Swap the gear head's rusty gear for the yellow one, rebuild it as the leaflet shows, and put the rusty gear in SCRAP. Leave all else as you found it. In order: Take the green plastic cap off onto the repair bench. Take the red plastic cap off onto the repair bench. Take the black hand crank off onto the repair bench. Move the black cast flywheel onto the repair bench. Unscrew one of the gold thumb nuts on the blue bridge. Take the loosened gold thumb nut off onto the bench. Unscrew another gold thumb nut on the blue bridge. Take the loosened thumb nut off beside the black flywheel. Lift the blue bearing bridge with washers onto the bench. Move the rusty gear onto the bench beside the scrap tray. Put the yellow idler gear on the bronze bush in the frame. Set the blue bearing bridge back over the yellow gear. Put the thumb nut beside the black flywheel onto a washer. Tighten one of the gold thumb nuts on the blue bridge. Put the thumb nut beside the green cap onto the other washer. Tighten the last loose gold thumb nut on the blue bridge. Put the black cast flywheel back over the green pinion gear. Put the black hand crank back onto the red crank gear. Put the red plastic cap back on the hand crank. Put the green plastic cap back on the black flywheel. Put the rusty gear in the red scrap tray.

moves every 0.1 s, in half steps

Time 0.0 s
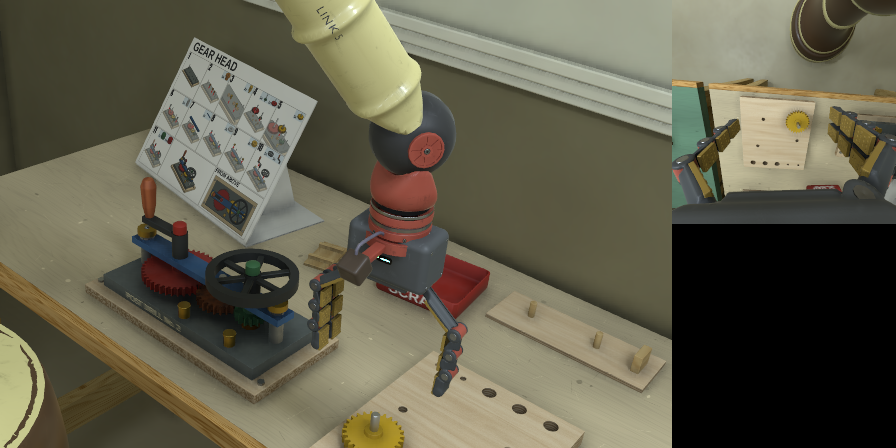C529 R525643435500600500416500554132e455498417

R498496498
B502500500
B508500500
B516500500
B523501500
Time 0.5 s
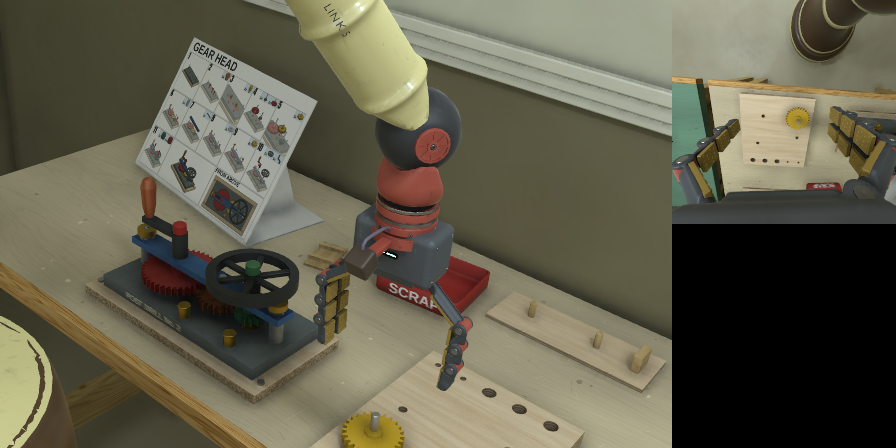C529 R527643438500600500416500554132e457499420

B529501500
R497498503 B534501500
B537501500
B538501500
B536500500
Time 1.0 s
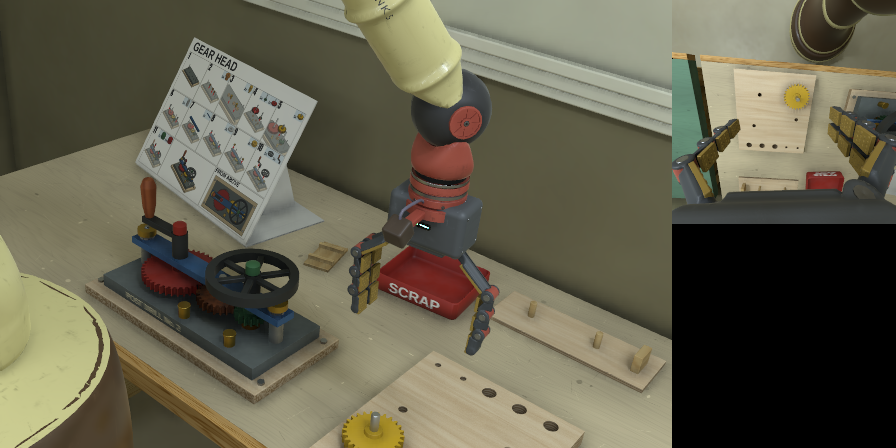C529 R537643455500600500416500554132e467499436

B533500500
B529501500
B523501499
B515500500
B507500500
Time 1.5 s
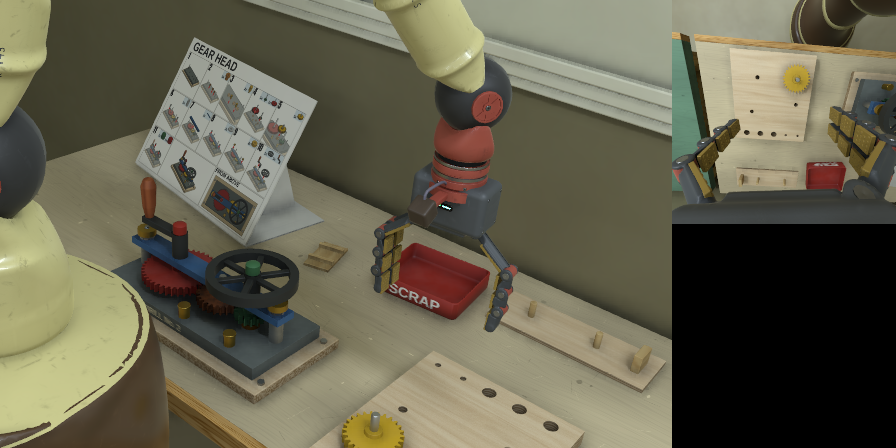C529 R544643466500600500416500554132e474498447

hold
hold
hold
hold
R492496510500496500460
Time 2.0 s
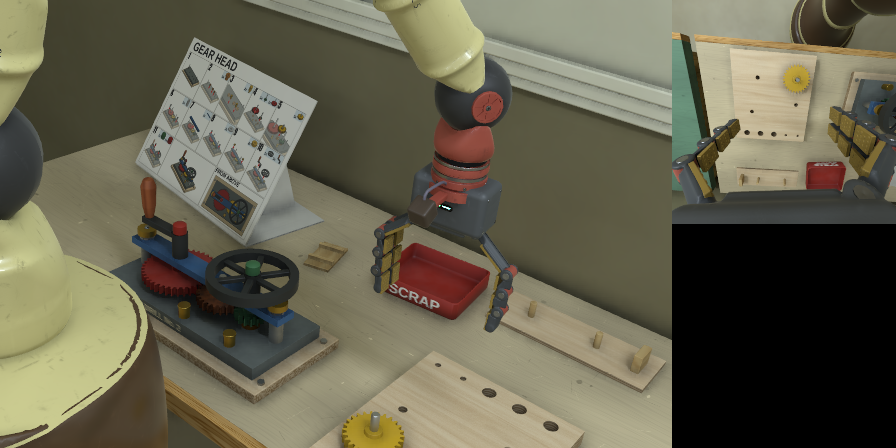C529 R543643465500600500416500554132e474498448

R479494517500488500460
R461490529500478500460
R446486541500470500500
R438484551500466500460
R437486555500464500460
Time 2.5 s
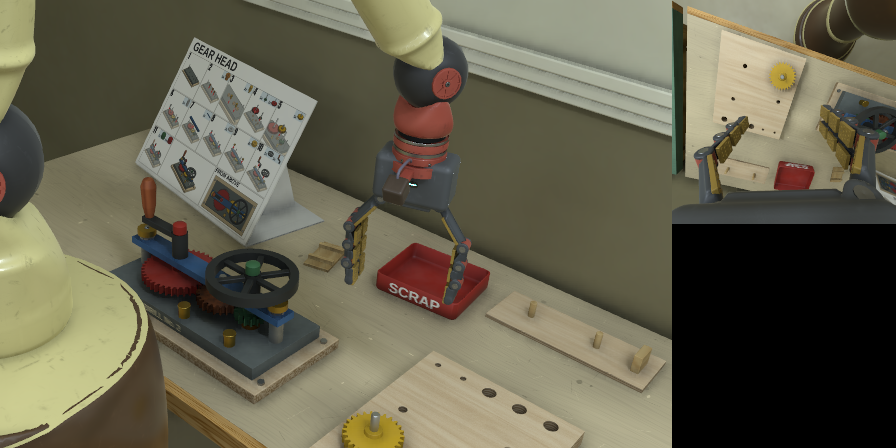C529 R531641476501600499405501532107e467495451

R437486555502462502460
R437486555502462502460
R436486553500462502460
R436486553500462502460
R435486556502462502467
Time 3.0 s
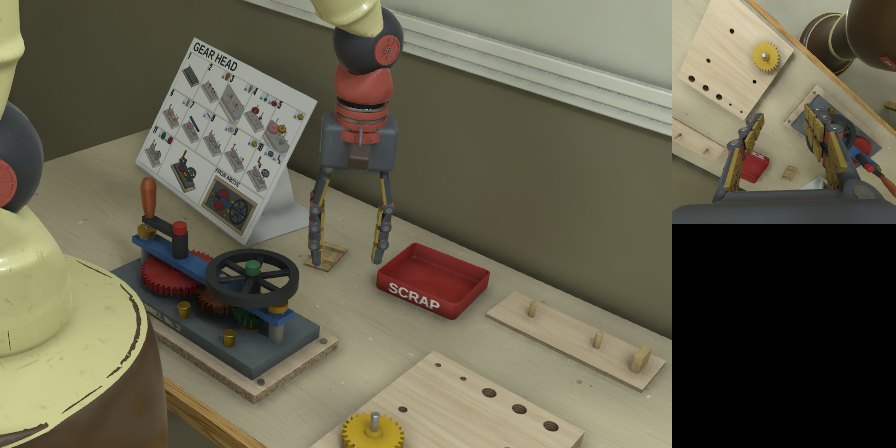C529 R514638491501600499400501496061e456492455

R435484556502462502500
R437484555500462502500
R437486555500462502500
R437488555502462502500
R438486555502462502500
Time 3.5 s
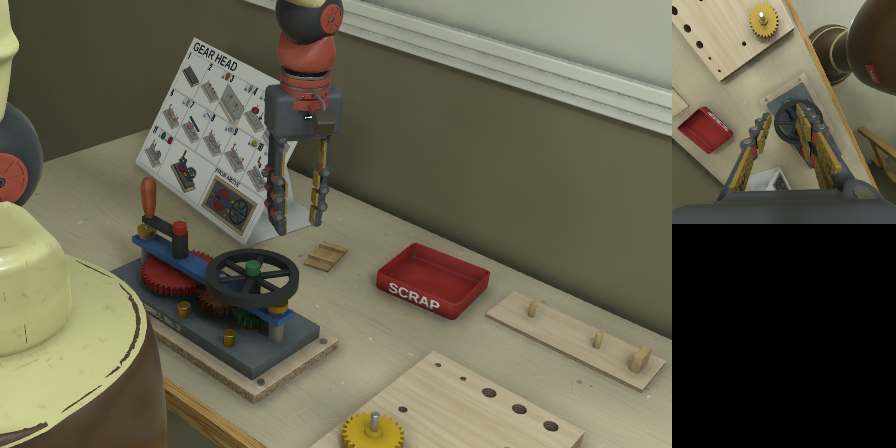C529 R497635507501600499408501461041e447489458

R438484553502462502500
R438486553500462502500
R442488552500464502500
R447490549503466503500
R453498539503472503500
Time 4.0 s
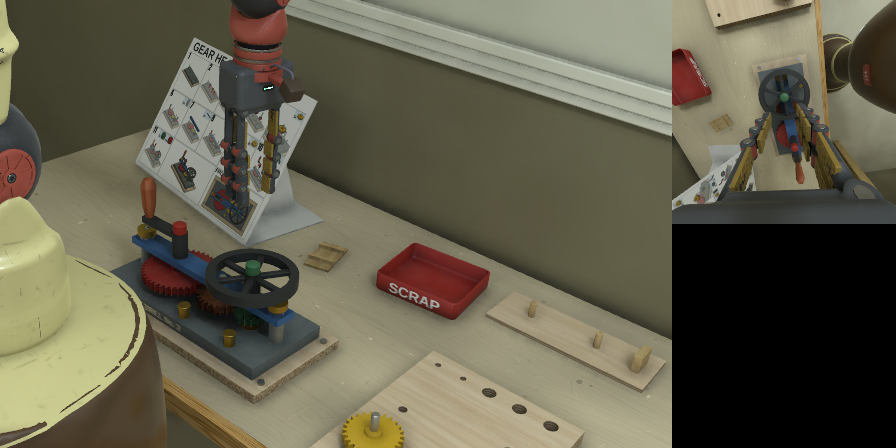C529 R481633521501600500426500432041e440489461

R462506531500476502500
R474514520500480502500
R486520511502486502500
R495518503502492502500
R500510498
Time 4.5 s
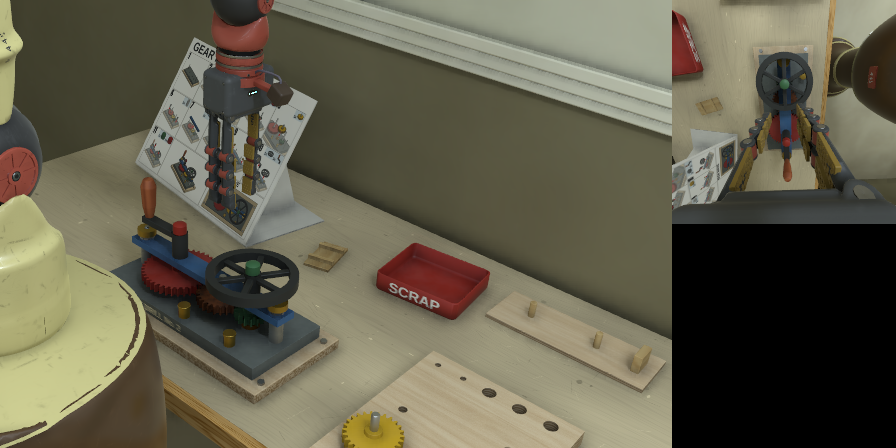C529 R476638526500600500437500423041e440490466

hold
hold
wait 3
R501496496
hold
R501496496
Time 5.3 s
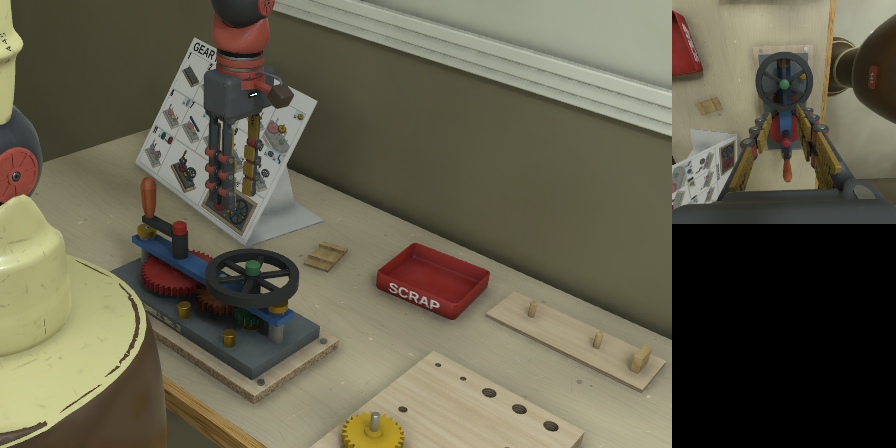C529 R476638525500600500436500423041e440491466

hold
hold
R506506492
R511516485
R521534477
R528548471
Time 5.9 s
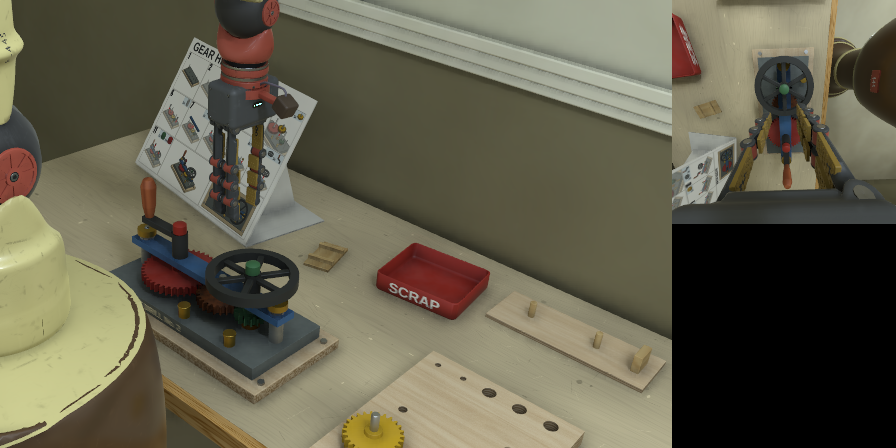C529 R479642523500600500436500423041e443492468

R528556469
R525556474
R515554482
R506548490
R499538494
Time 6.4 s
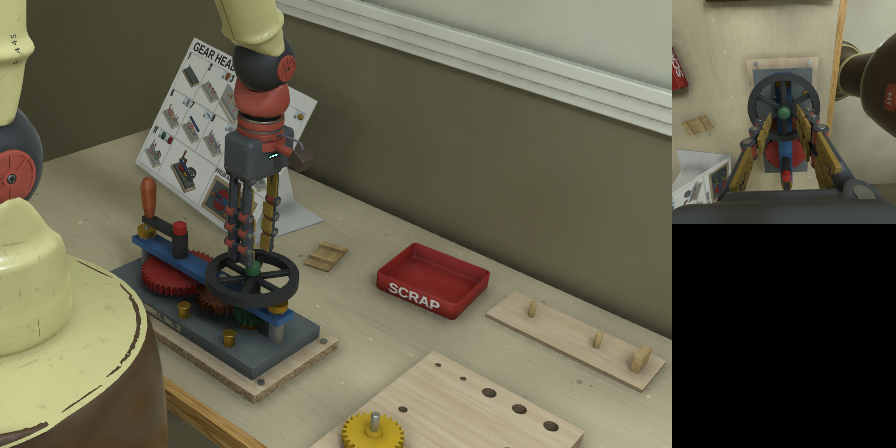C529 R484658518499600500436499423041e452499475

R499528496
R499518496
R500510498
hold
hold
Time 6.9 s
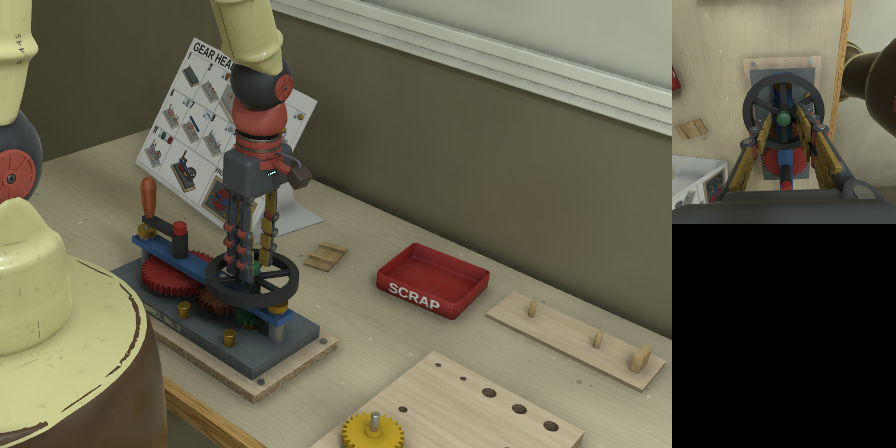C529 R484663518500600500436500423041e454502478

hold
R500496498500502500470
hold
hold
hold
hold
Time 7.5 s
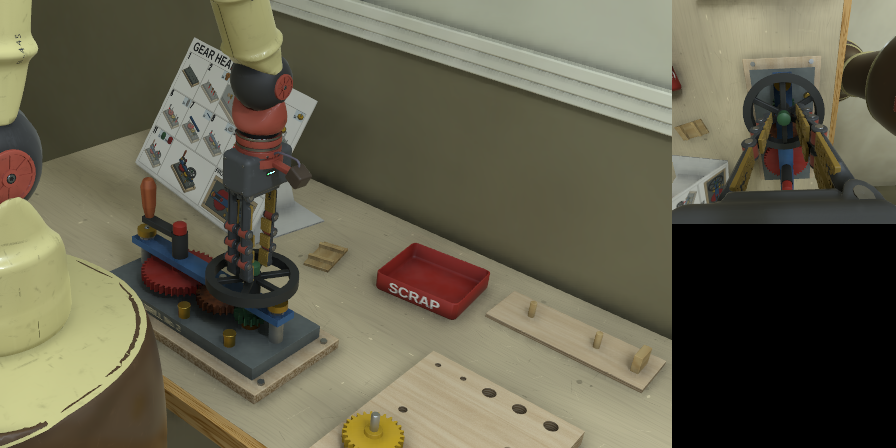C529 R484663518500600500436500423039e454502478

hold
hold
hold
hold
hold
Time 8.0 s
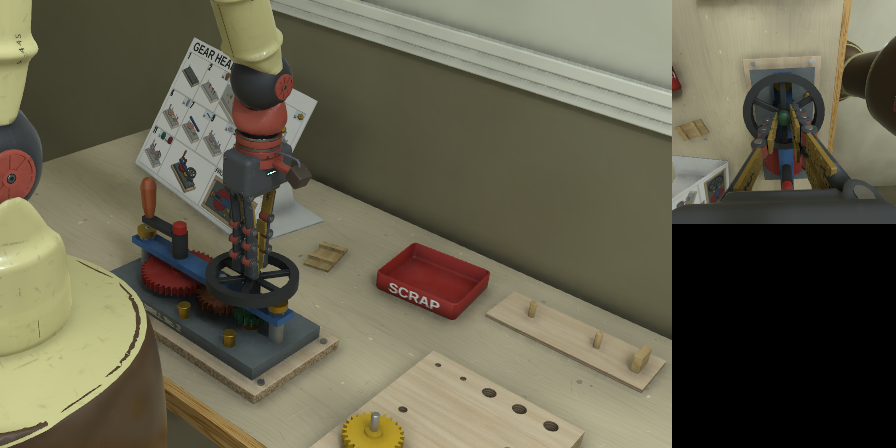C529 R484663518500600500436500423020e454502478

hold
hold
R501484496
R501470496
R506458490
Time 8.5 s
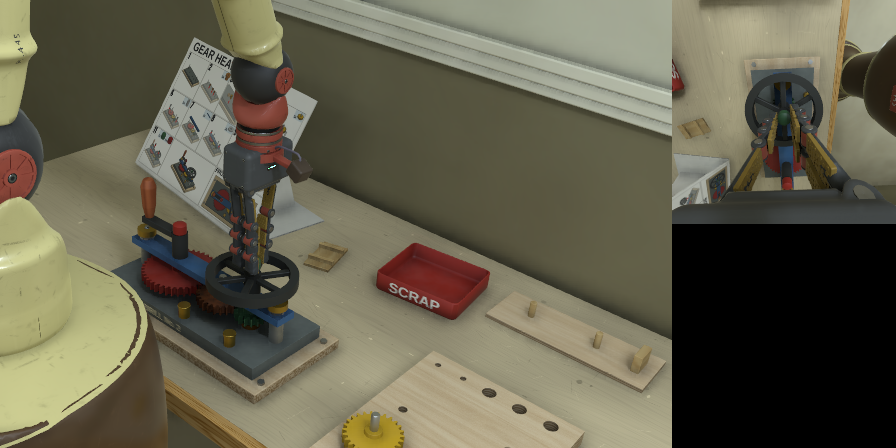C529 R484660518500600500436500423020e453501476

R516452482
R538470461500500500500
R562494445
R573512434
R575526434
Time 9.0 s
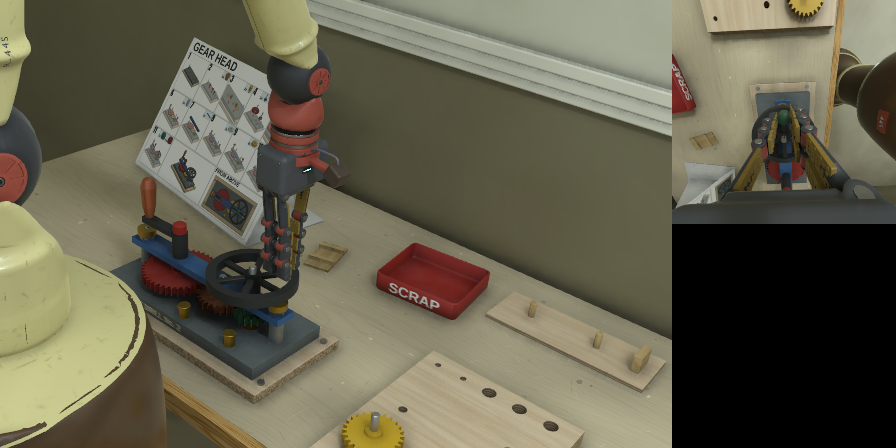C529 R498656505499600501436500423020e456498468

R566546438
R554568447
R538584461
R524590472
R514590480
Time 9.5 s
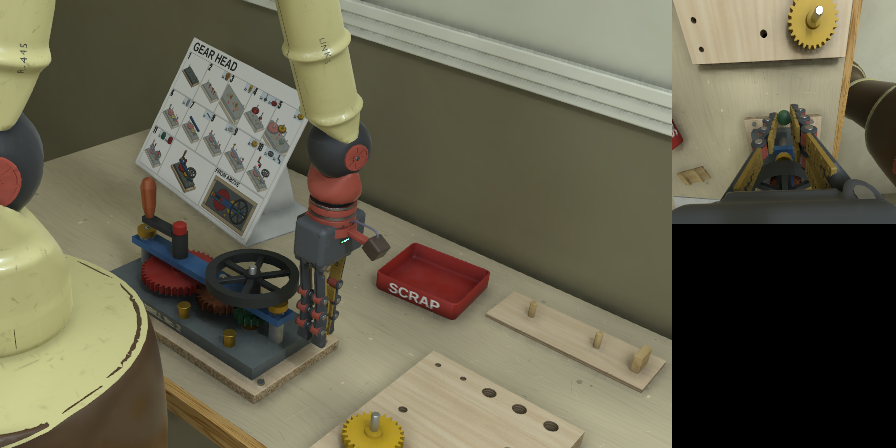C529 R510677495499600500436499423020e474511471

R508582488
R502572491
R499560494
R497548497
R496536499
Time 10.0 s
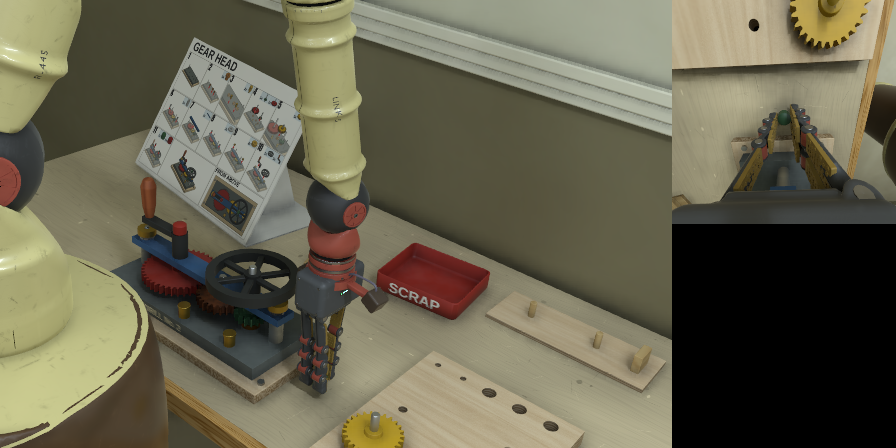C529 R511694493500600500436500423020e485525476

R496524499
R498512500
R498504498
hold
hold
R498504498500500500522
